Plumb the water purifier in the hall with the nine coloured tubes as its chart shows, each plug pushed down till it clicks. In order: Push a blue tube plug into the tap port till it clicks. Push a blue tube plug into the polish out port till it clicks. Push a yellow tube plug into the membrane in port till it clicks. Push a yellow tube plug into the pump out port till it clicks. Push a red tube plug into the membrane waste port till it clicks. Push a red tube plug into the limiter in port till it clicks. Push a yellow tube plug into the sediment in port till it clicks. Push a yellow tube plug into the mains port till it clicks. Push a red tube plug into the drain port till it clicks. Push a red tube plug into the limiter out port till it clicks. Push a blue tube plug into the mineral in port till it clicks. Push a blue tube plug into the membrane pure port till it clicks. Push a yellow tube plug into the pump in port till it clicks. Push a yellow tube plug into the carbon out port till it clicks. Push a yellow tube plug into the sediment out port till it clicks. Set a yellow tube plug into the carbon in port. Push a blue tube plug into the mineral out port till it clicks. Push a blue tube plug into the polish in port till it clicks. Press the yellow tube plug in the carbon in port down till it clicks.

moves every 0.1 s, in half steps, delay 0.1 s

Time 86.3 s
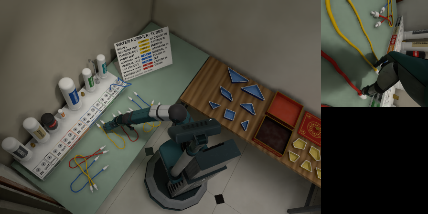C563 R460889413483580558416519450050t515503625i515591625m506544574e554779384

R520498519500506500500
R512486511
R501474502500500500500
R485470490501498504500
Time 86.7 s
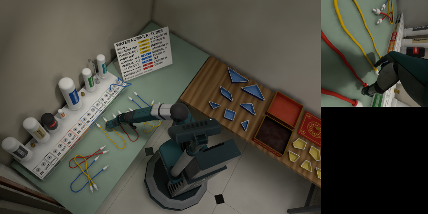C563 R463888416485580558414519452050t515503625i515591625m506544574e556778384

R472474483500496508500
R467478480501496510500
R466482476501496512500
R464488475501494512500
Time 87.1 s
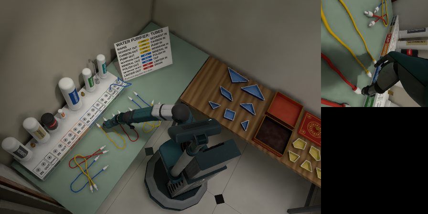C563 R457882412479578558415514450050t515503625i515591625m506544574e556778383

R462494476501496512500
R464500477501496512500
R464502475501496512500
R463506473499496513500
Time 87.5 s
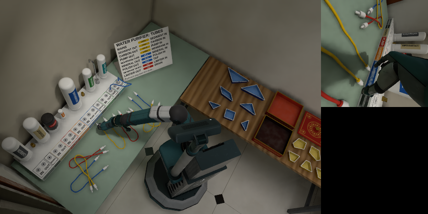C563 R450881408471576558415508447050t515503625i515591625m506544574e554779382

R464508475499496513500
R477506484
R492502494501498504500
hold
